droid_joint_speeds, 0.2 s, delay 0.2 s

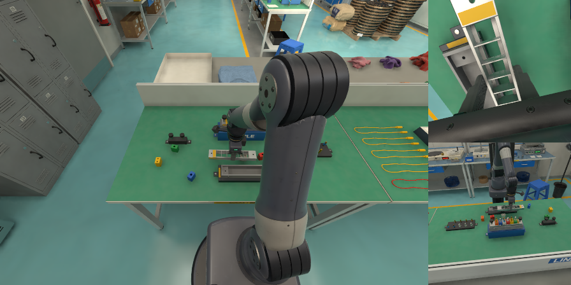R joints -10 32 102 0 46 -78, 443 68 92, 0 0 -100, 100 -3 0, 43. Torso joints 494. Base. Head 0 52. Camera 17 154 713, 62 0 -78, 0 -100 0

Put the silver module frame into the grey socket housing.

[0.29, -0.18, 0.28, 0.00, -0.11, -0.32, 0.70, 0.000, 0.000, 0.000, 0.00, 0.00, 0.00]
